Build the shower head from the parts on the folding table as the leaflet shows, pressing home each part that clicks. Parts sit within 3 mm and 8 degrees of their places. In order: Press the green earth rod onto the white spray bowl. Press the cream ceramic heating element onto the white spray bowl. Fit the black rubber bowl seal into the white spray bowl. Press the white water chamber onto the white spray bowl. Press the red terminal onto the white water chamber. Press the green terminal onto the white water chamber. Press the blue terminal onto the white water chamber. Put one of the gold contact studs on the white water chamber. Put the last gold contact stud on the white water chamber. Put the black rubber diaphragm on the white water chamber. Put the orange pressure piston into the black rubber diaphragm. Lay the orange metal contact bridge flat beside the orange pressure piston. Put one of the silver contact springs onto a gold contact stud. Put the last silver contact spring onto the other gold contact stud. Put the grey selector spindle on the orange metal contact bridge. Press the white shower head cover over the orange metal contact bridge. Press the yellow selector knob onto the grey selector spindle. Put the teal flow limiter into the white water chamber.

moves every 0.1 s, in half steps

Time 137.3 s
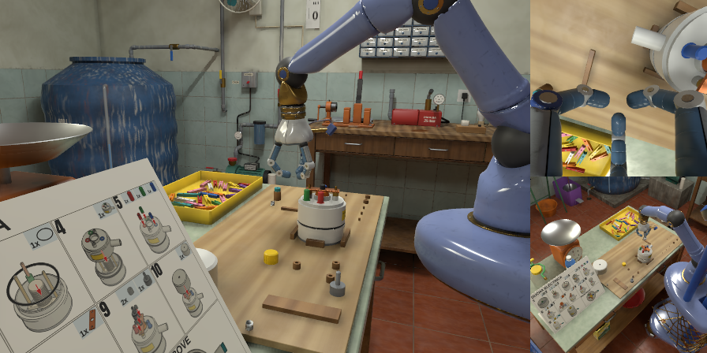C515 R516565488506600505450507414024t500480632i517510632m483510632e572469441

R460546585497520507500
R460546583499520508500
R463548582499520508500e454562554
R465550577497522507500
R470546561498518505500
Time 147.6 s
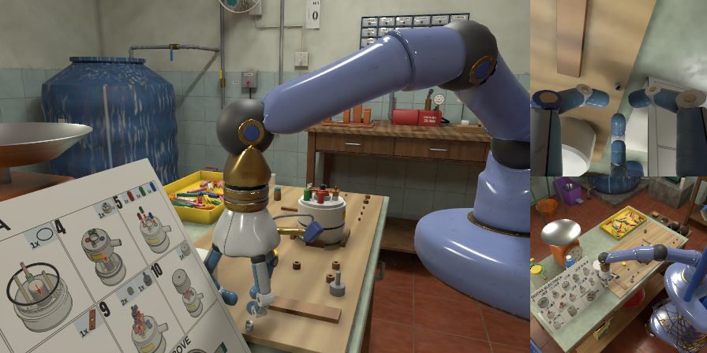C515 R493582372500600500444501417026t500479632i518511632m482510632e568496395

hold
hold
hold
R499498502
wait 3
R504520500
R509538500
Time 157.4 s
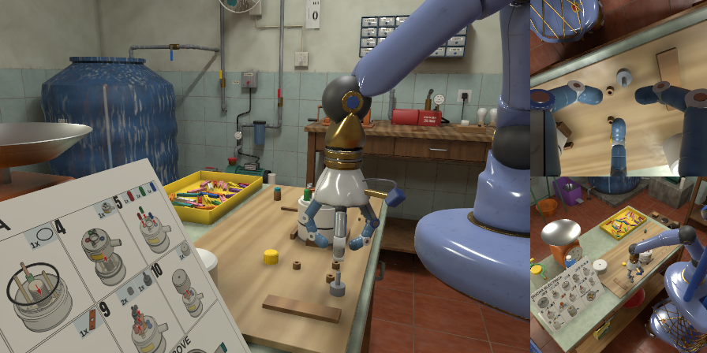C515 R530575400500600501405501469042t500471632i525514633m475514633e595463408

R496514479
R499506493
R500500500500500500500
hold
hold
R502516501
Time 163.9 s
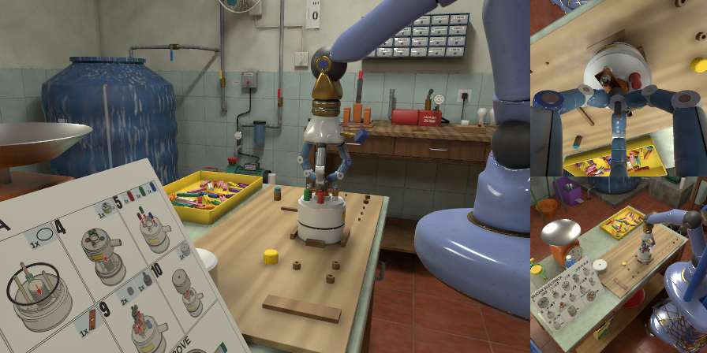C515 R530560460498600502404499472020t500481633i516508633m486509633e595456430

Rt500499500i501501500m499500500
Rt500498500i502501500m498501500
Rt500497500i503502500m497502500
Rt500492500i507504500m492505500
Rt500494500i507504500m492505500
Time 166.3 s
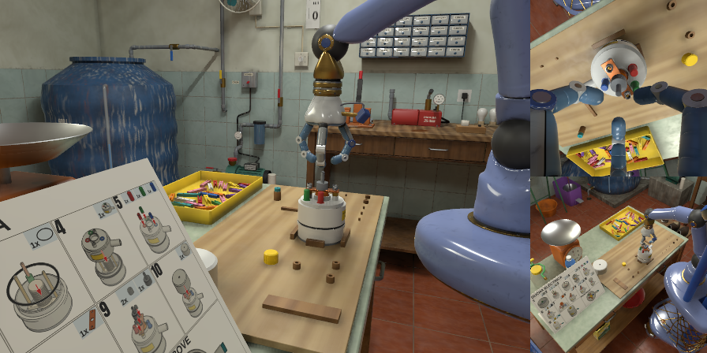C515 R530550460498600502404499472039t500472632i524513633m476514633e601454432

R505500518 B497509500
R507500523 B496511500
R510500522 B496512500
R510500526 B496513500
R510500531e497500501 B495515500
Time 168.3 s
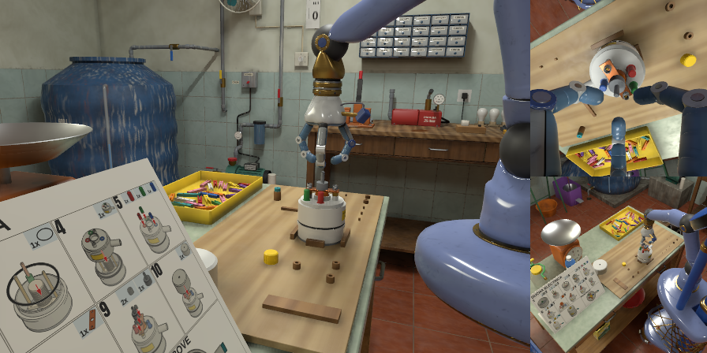C515 R529549459498600502404499472039t500472632i524513633m476514633e594453418

R466484469500498500500t500492506i510506508m490506508
R444492449t500485514i511507512m489507512
R428506437498496499500t500482512i515509511m485509511
R421518432t500481507i515509506m485509506
R421524432500498500500t500483501i516509502m484509502e440534462
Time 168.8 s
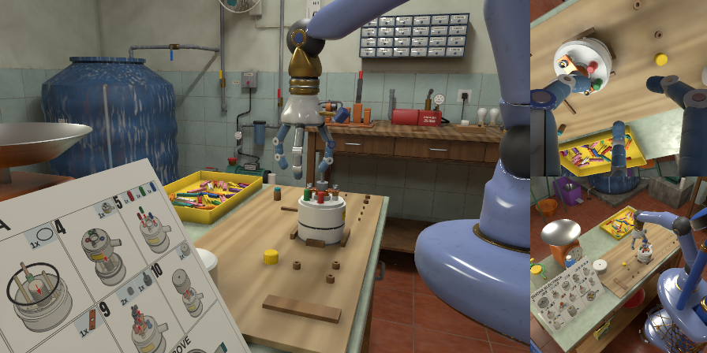C515 R515549446499600502405500470081t500451647i542524646m458524646e585458413

R420528429500496500500t500483500i516509501m484509501e439540459
R422530430t500482499i516509500m484509500e441542465
R422532430t500485500i514508500m485508500e443544470
R422534430499498502500t500489500e444548473
R420536429499496502500e443554475
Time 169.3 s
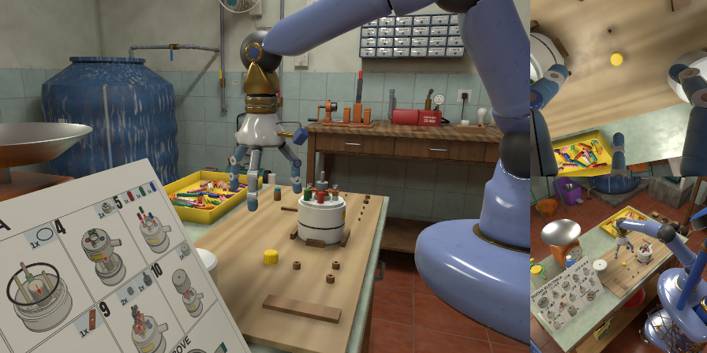C515 R495557427500600502405501468133t500426647i564537647m435537647e569469403

R423536432e444558477
R423536432497496503500e445562480
R423538432
R423540432499498502500
R424540435499498502500
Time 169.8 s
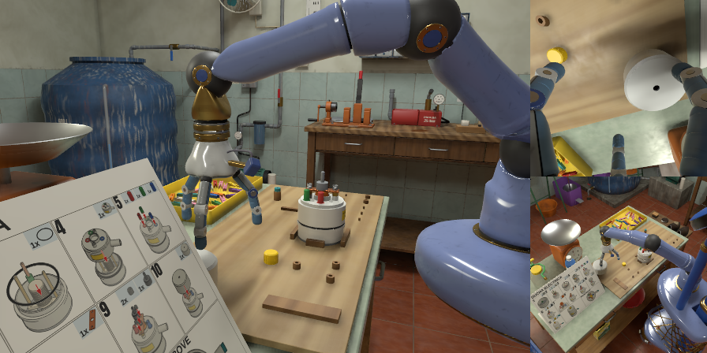C515 R475567408501600501406501465137t500423647i566538647m434538647e554487398

R438534448499496502500
R454526462
R476514480
hold
hold
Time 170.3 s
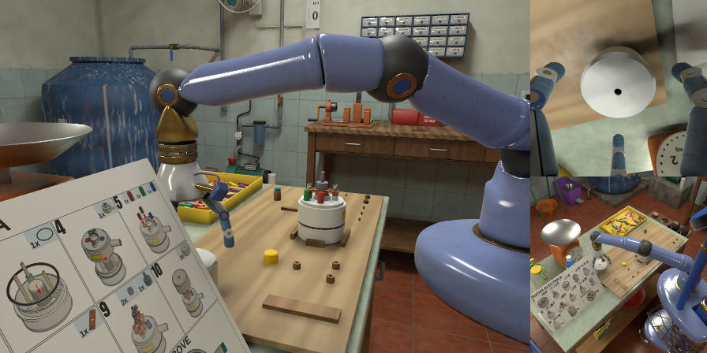C515 R466573399501600501407501464137t500423647i566538647m434538647e546500399

hold
R500516500t500503500i498499500m503499500
R503534499t500509500i493496500m507496500
R504538500t500512500i490495500m510494500
R503528499i491495500m510494500
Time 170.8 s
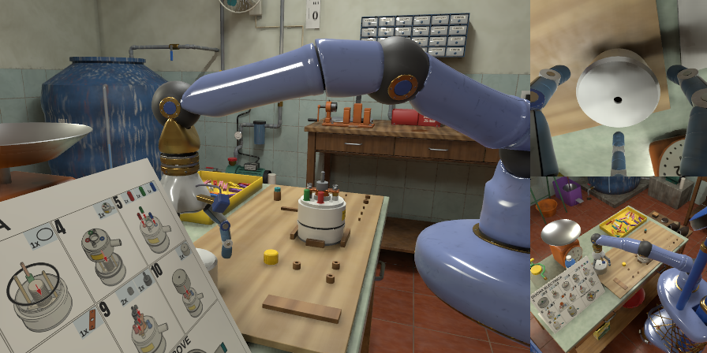C515 R466578399500600500407500464121t500432647i559534647m440534647e546501398

R502514501t500506500i491495500m510494500
R500504500t500504500i491494500m510494500
Rt500505500i491494500m510494500
Rt500506500i501501500m499501500
Rt500503500i491496500m509496500
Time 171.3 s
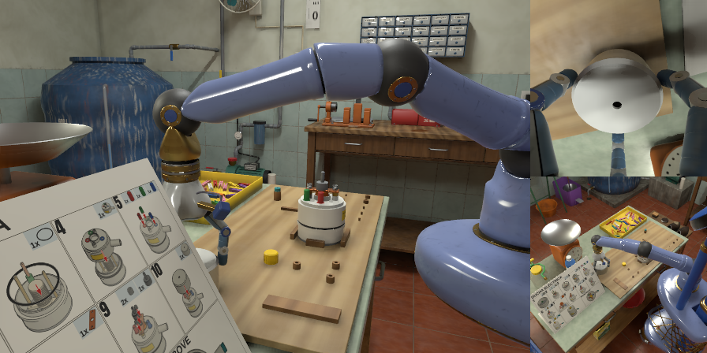C515 R466580399500600500407500464103t500440647i552530647m449529647e546502398

Rt500519500i470484496m530484496
Rt500534496i453472485m547473485
Rt500540493i449471481m551471480
Rm550472481
Rm549473481
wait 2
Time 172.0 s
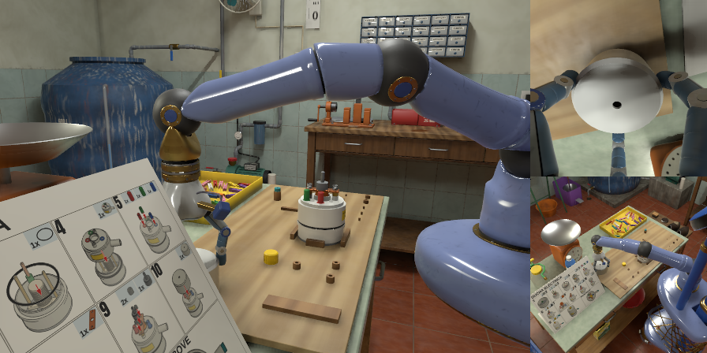C515 R466580399500600500407500464098t500441647i549528647m452527647e546502398

R510480511
R525460522
R545446540e537432497
R561442554e548420500
R569442562e553420509
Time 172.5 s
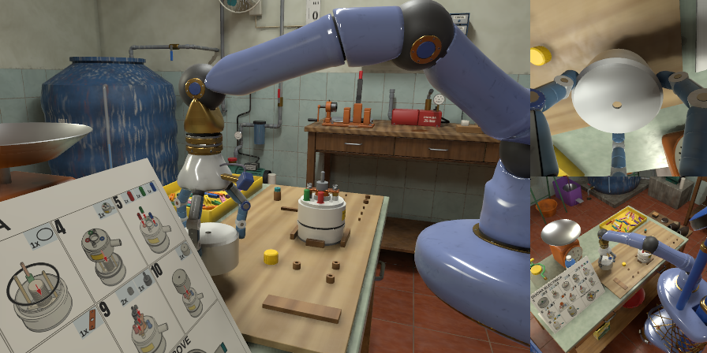C515 R476569409499600500407499464098t500441647i549528647m452527647e553489398

R572442565e554424516
R570444564e553432519
R570444564499500497500e554436522
R572444565e555442525
R573446566e557446525
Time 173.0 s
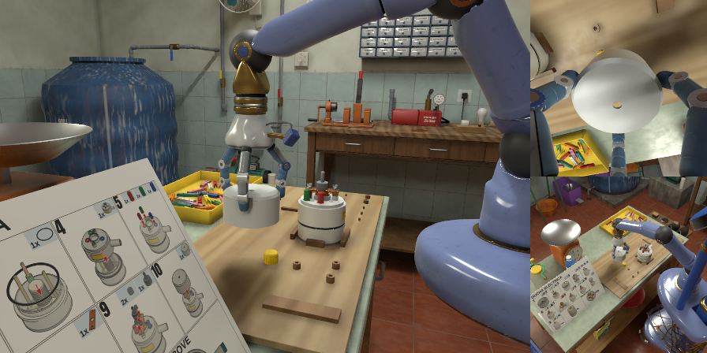C515 R494555425499600499407499464098t500441647i549528647m452527647e568470403

R572448565
R571448567
R571450567
R574450569
R574452569
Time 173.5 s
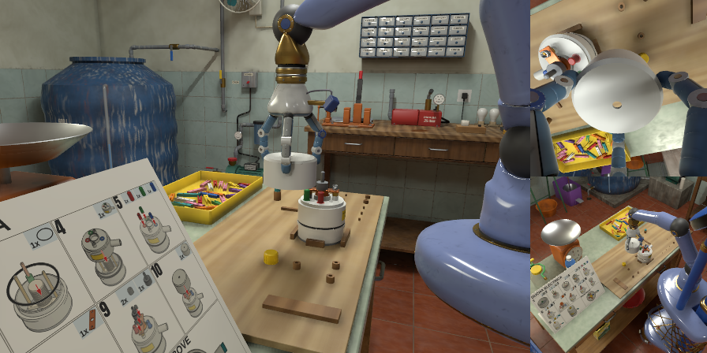C515 R512542443499600500407499464098t500441647i549528647m452527647e583458412

R574456569
R575464571e557476530
R574476569e551482528
R554500551e531490518
R533520530e511496509
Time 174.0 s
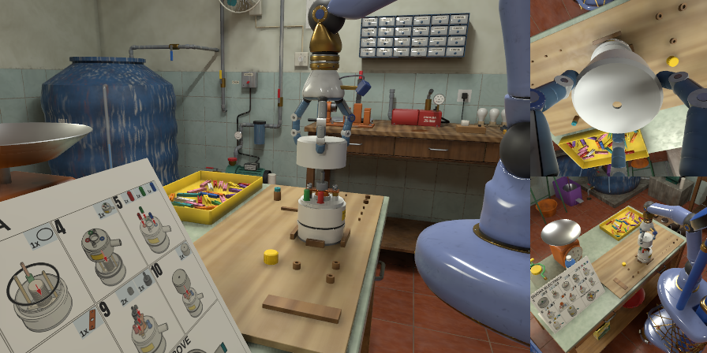C515 R529538458499600500407499464098t500441647i549528647m452527647e597452420

R513520515501500498500e499500502
R504508506e498500499
R502500501i451470481m549471480
hold
R500500500
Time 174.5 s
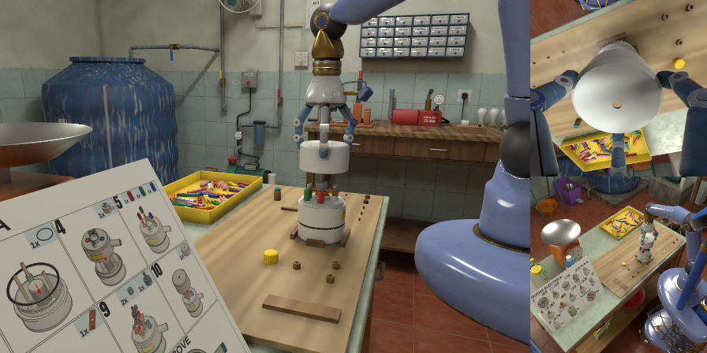C515 R530540460500600500407500464098t500441647i549528647m452527647e597452420

R500510500
R500524500503500499500
R500538500
R500546500
R500548500
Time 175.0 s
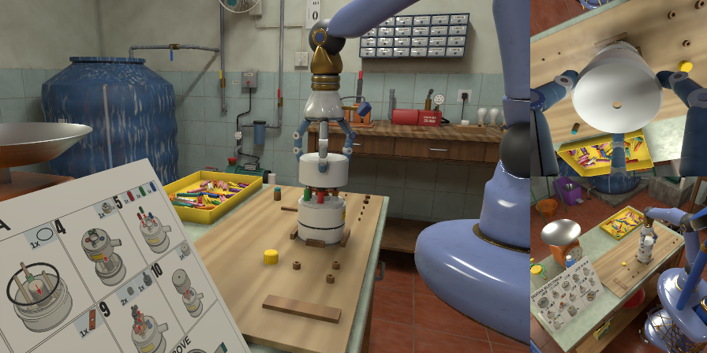C515 R530548460501600501407501464098t500441647i549528647m452527647e594453419

R500546500
R500536500
R500530500
R500526500
R500524500
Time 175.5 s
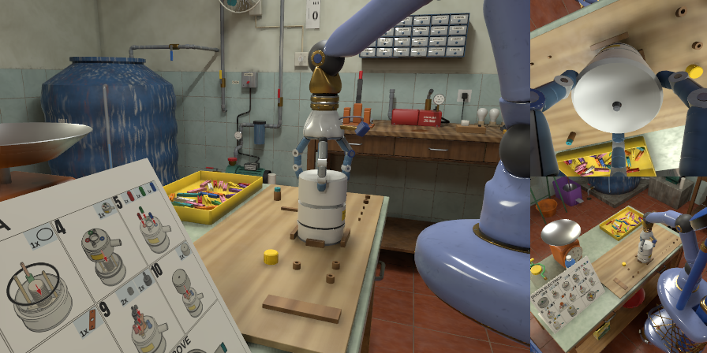C515 R530558460501600501407501464098t500441647i549528647m452527647e588455419

R500514500
hold
hold
R500508500
R500516500e486506492
R500522500
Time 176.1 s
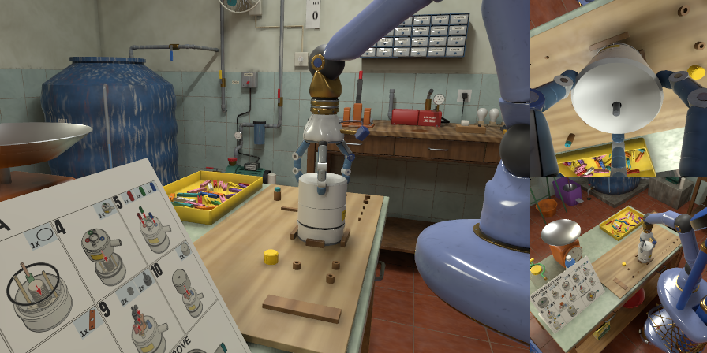C515 R529559460500600501407500464098t500440647i550528647m452527646e587456418

R500526500i450472482m549472481
hold
hold
R501514498
R501504498
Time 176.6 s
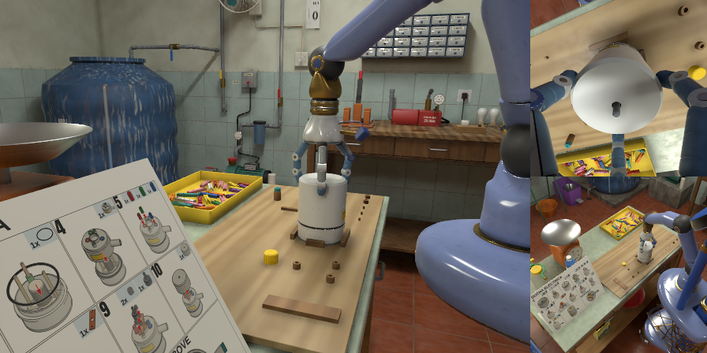C515 R529559460500600501407501464098t500440646i550527646m452527646e586456418

R500496500
R502490501
R502490501
hold
hold
hold
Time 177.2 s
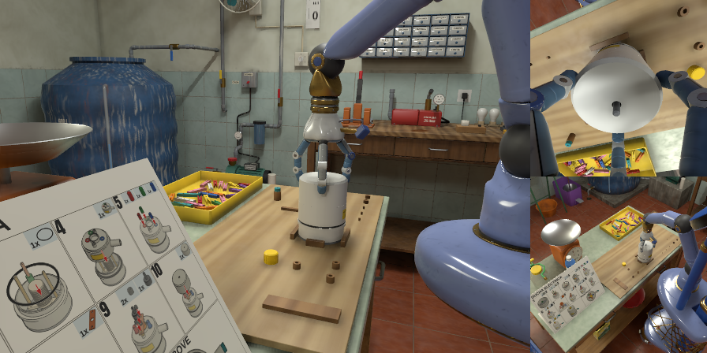C515 R530558460500600501407501464098t500440646i549527647m452527646e587456418

R500498500
R500502500
hold
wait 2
R501498498t500538494i454474485m545475484
Rt500530498i463480493m536480493
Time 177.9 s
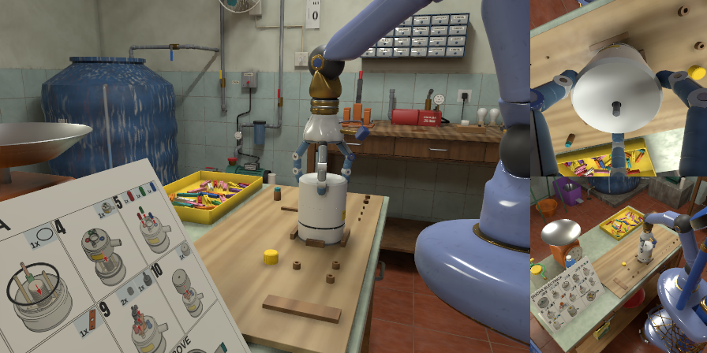C515 R530559460500600501407501464098t500440646i549528647m452527646e587456418

Rt500508503i480489502m519490502
R500498500t500491504i502502504m492505504
Rt500480500i519512500m482511500
Rt500483498i519512498
Rt500489497i516510496m484510496
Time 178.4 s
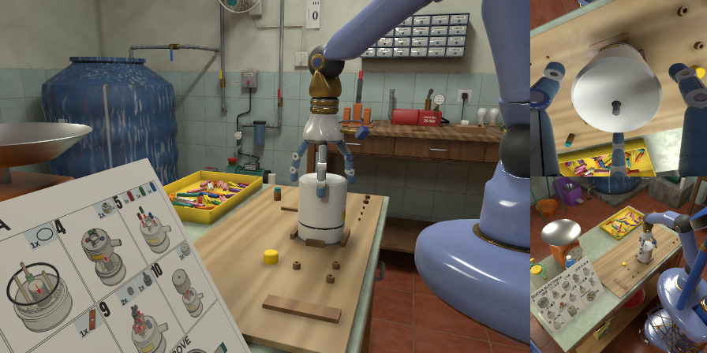C515 R529559460500600501407501464137t500422648i566538648m436537648e587456418

Rt500495499
hold
Rt500497500i502501500
R500488500t500511500i496497500m505497500
R500466500t500513500i490494500m510494500
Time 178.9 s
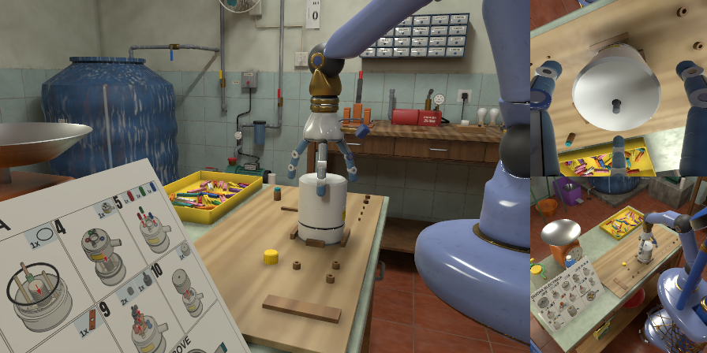C515 R530557460500600501407501464139t500424648i568539647m433539647e588456418

R492448490i490494500m510494500
R472440470t500507499i491495500m510494500
R451450447t500506500i490494500m510494500
R438472433t500505500i490494500m510494500
R434496427t500506500i491495500m510494500e463520466
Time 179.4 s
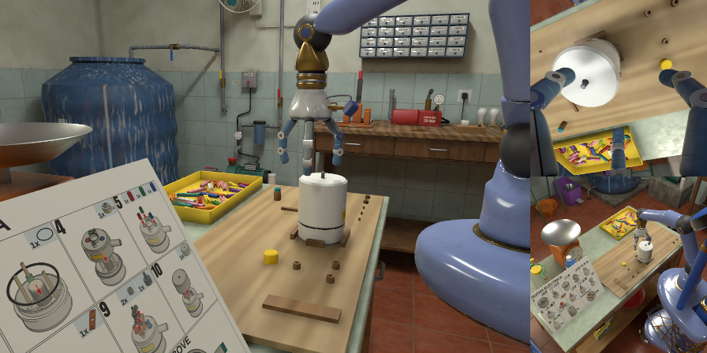C515 R519546448500600501407501464106t500436647i552530647m449529647e590455416

R433516424t500507500i490495500m510494500e454526462
R438534428497500501500t500507500i490494500m510494500e450528464
R445550438t500508500i490494500m510494500e450532469
R451566447t500508500i490494500m510494500e450534471
R462582457t500509500i491495500m505497500e450536475
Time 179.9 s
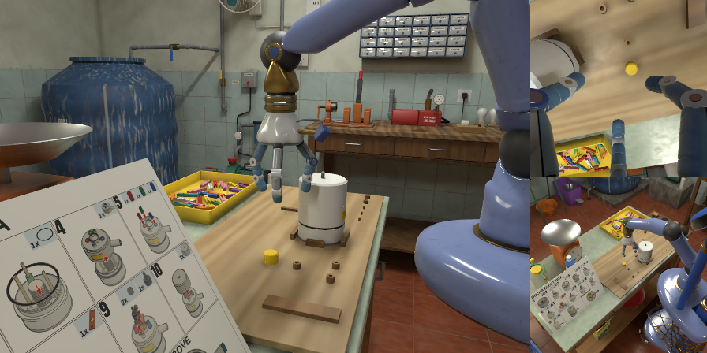C515 R505558431501600500407501464076t500448647i537522647m463521647e577463406

R472590470t500508500i495497500m505498500e453536479
R482596481t500510500i496498500m504498500
R490590489t500502499i496498499m504498499
R495574496t500514497i481489494m519489494
R500548500t500504500i500499500m501500500
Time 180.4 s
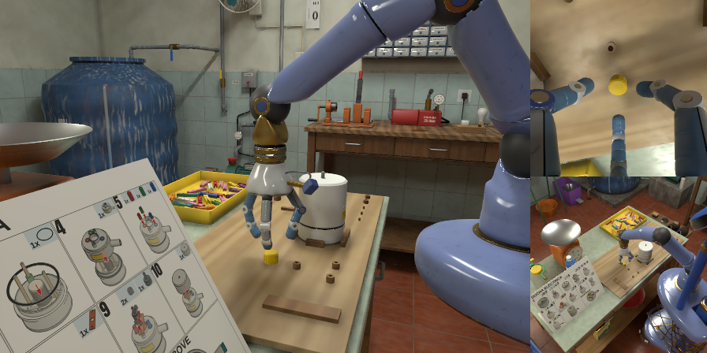C515 R501580427501600500407501464047t500462646i524514644m475514644e565472403

R502522501t500504500i504502501m496502501
Rt500499501
hold
hold
R502512501t500504500i495498500m505497500
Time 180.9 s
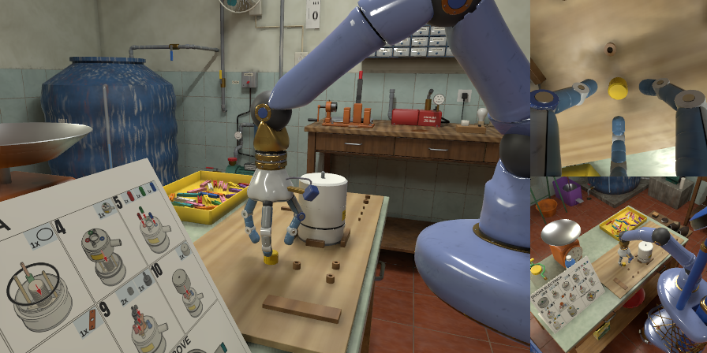C515 R501581427500600500407500464058t500463646i532518646m468518646e564473403

R503526499t500510500i490495500m510495500
R503530499t500512500i490494500m510494500
R502522501t500512500i490494500m510494500
R502512501t500501500i498499500m502499500
Rt500506498i492495497m508495497
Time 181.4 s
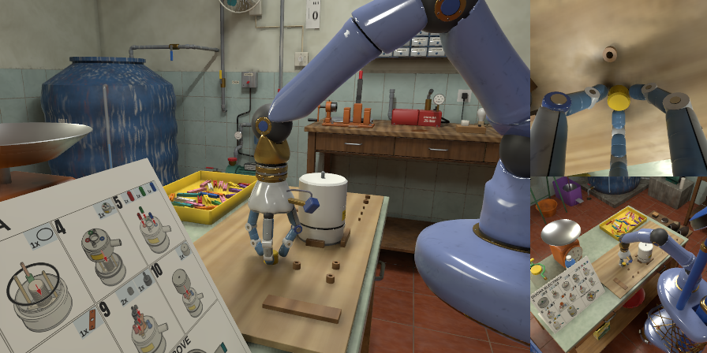C515 R502587427500600500407500464032t500475646i520512647m479512646e562475403

Rt500504500i496498500m503498500
Rm503498501
Rt500499500i499500500m501500500
Rt500505497i492495495m509495495
Rt500511494i485491491m515491491
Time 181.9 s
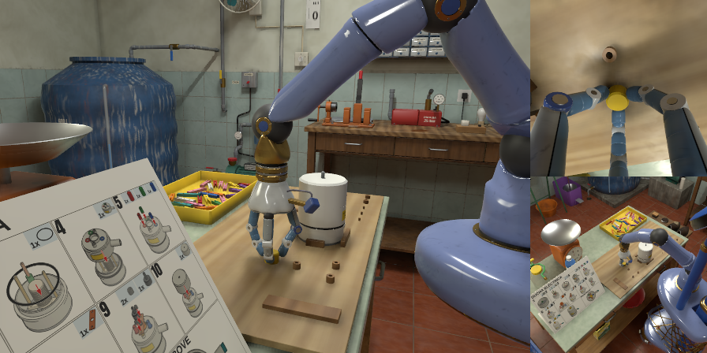C515 R502587427500600500407500464023t500479646i516509645m483509645e562475403

Rt500513494i484490491m516491491
R500494500i485491492
R500472500
R501446503e523480497
R508422510e537468501
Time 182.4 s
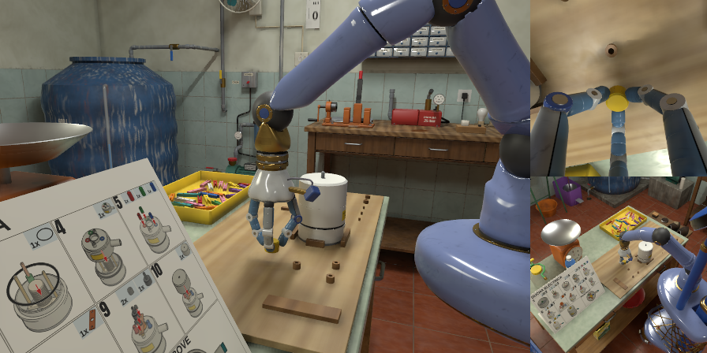C515 R502579427500600500407500464022t500480645i515509645m484509645e565473403

R518408519e546458510
R528406530e553456519
R537410541e555458525
R545420551e555460529
R552430559e553462533
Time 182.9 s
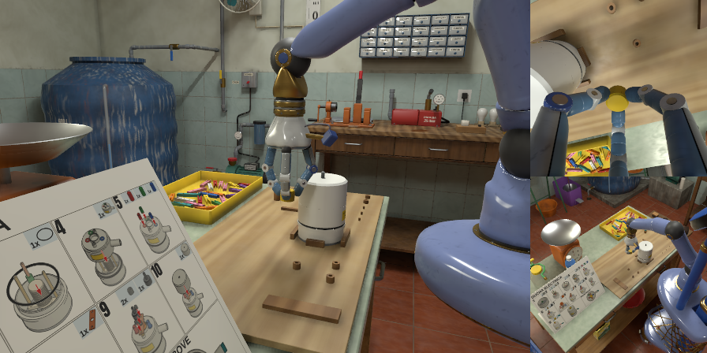C515 R511556437499600500407499464022t500480645i515509645m484509645e579462408

R560442567e554466535
R565450571e552470535
R567462574
R566472573
R552490561
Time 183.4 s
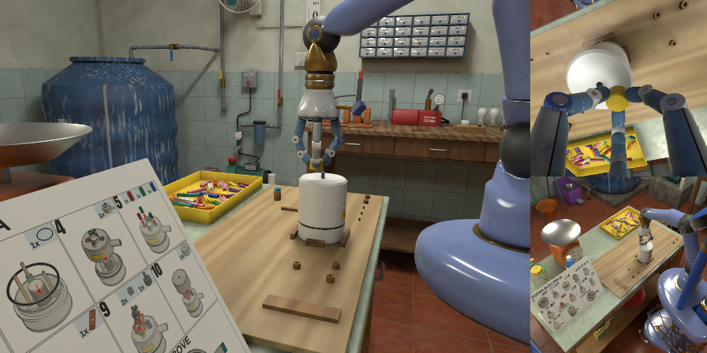C515 R527546456499600500407499464022t500480645i515509645m484509645e592454418

R535504540500500500500
R518508519
hold
R502500501501500498500
hold
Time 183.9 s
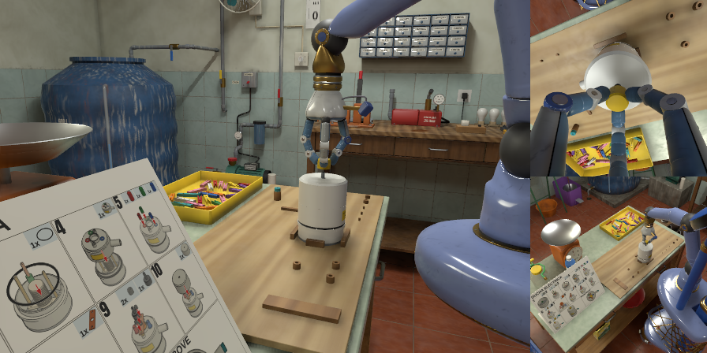C515 R530547459500600500407500464022t500480645i515509645m484509645e595453420

hold
R498504499500500496500
R497508501
R497514501500500496500
R500518500
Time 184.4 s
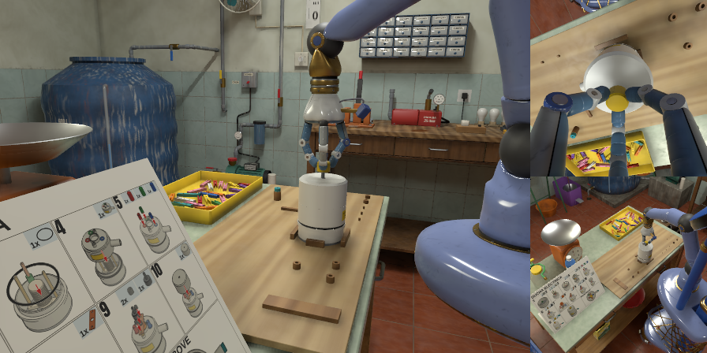C515 R530549460503600500407502464022t500480645i515509645m484509645e592454419

R500520500
R500518500
R502510501
R500504500
hold
hold
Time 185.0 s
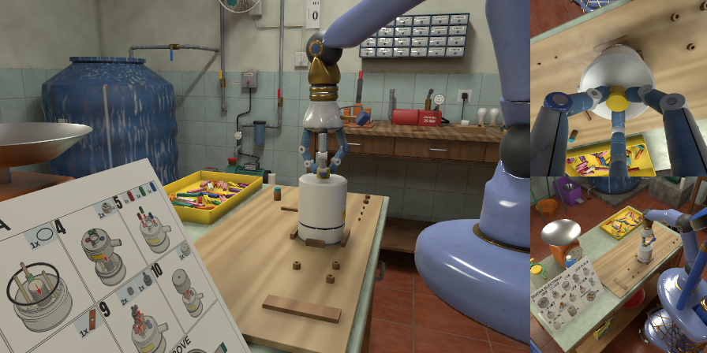C515 R530552460503600500407503464022t500480645i515509645m484509645e589455419

R500508500t500514493i483489490m518489489
R500516500t500516492i481488488m520488487
R500520500t500517492
R500524500i480488488
R500522500m520489488
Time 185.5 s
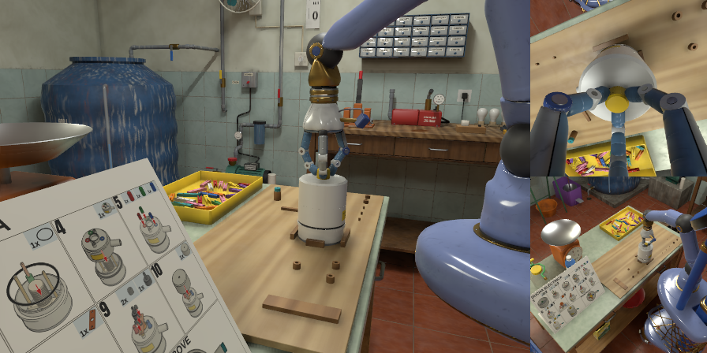C515 R530554460502600500407502464021t500480645i516508644m485508643e588455419

hold
R501508498
R501498498
R501492498
R501488498
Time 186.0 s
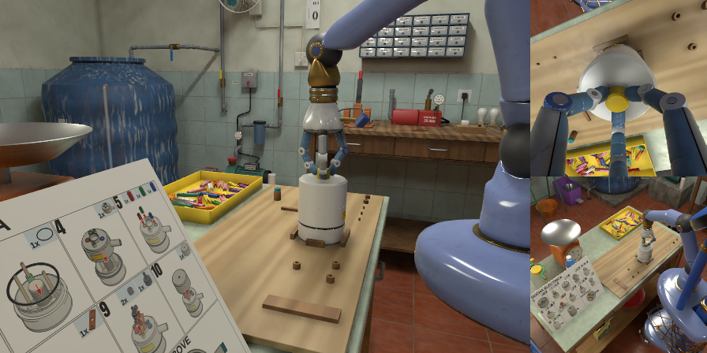C515 R530553460503600500407503464021t500479645i516508645m485508644e589455419

R500488500i478489487
hold
hold
hold
R502498501t500510496i487492493m513493494
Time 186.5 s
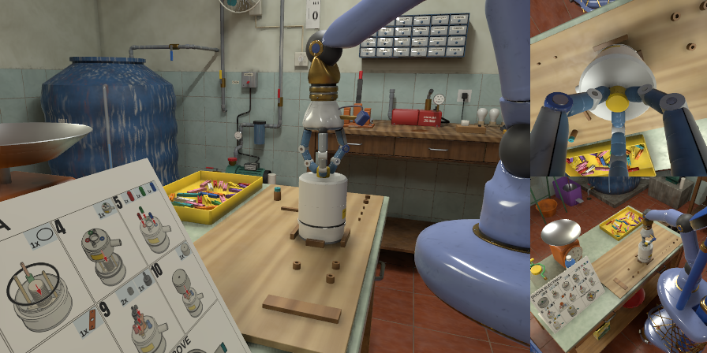C515 R530552460503600500407502464021t500480645i516508645m485509644e590455419

R502502501t500502499i498499499m502499499
Rt500499500i501500500m499500500
R501498498t500499500i501501500m499501500
Rt500499499i501501499m499501499
Rt500499499i502501499m498501499
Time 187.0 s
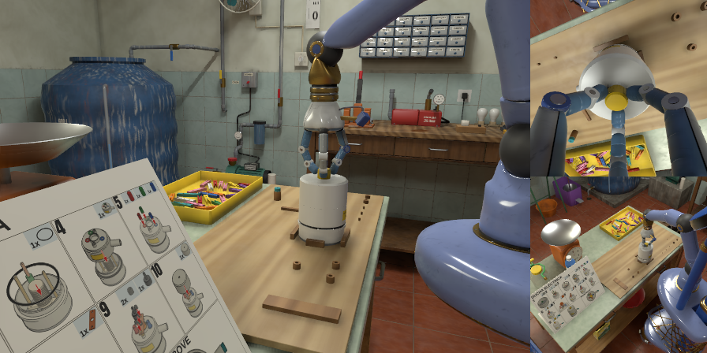C515 R530552460503600500407502464027t500476646i518509645m482510644e590455419

Ri502502500m499501500
Rt500493500i507505501m493504501
Rt500491501i508505502m493505502
Rt500494501m493504502
Rm496503502
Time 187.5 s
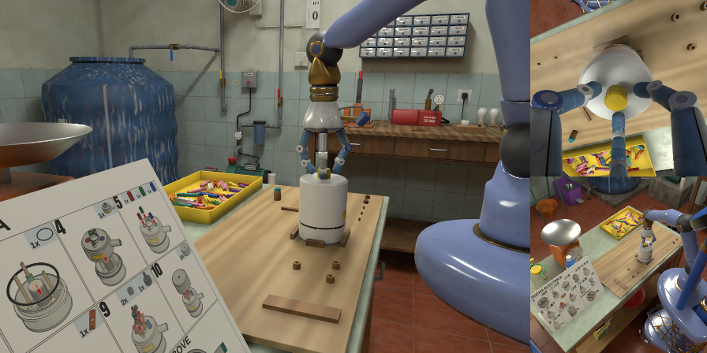C515 R530552459503600500407502464044t500468646i526515646m475514646e590455419

Ri502501500
Ri501501500m498501500
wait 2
R499476502t500499500i501501500m499501500e508498497
R496456509e513496499
R489458539499502502500i501501500e489504506
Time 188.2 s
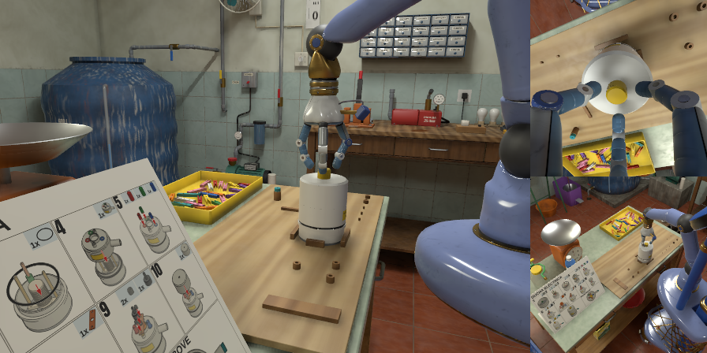C515 R530548460503600500407502463048t500468646i528516647m472516646e591454419

R479476572499504502500
R472502591500504500500
R471522594502504501500
R471536594502504501500
R471542594501504503500
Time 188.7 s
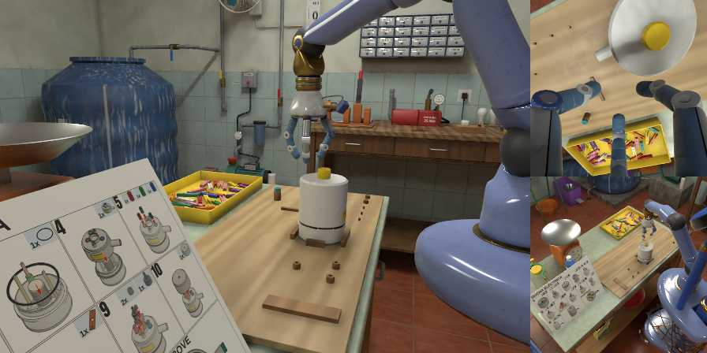C515 R523549482502600500406502467049t500467646i528517647m472516646e575462425

R471546592501504503500
R472548591
R470550590501504503500e445560559
R470550590e452566564
R473552589503504503500
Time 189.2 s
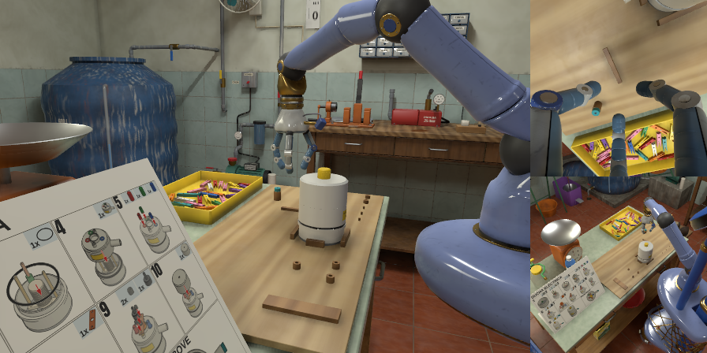C515 R515562505502600499405502470049t500467646i528517647m472516646e559478441

R473554589503504503500
R472554586
R474554583501504503500
R479546567
R485536548
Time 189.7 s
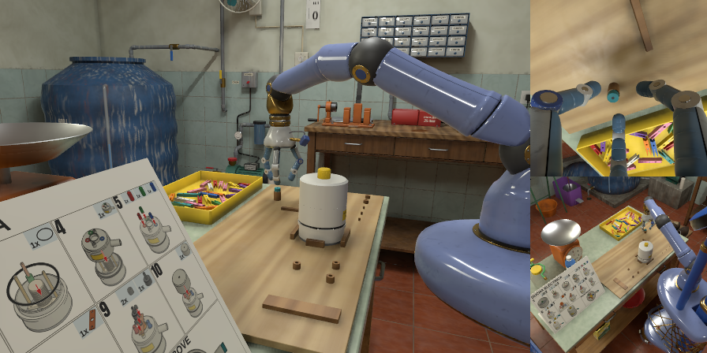C515 R508575526501600499404501472049t500467646i528517647m472516646e554497461

R490520526
R496508509
R497500501502502501500
R498498499
hold
